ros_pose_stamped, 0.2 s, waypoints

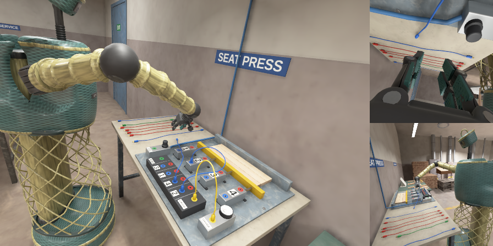R 710 -5 191, -30 64 -71, -91 -41 1, 42. Base. Camera 688 -1067 649, 6 92 -38, 99 -1 12
pose: {position: {x: 0.7100, y: -0.0053, z: 0.1910}, orientation: {x: -0.774, y: 0.504, z: 0.324, w: 0.205}}
gripper: {position: 0.0421}
base: {forward: 0.0000, left: 0.0000, turn_left: 0.000}

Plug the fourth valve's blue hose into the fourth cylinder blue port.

pose: {position: {x: 0.7130, y: 0.0384, z: 0.1636}, orientation: {x: -0.715, y: 0.550, z: 0.341, w: 0.264}}
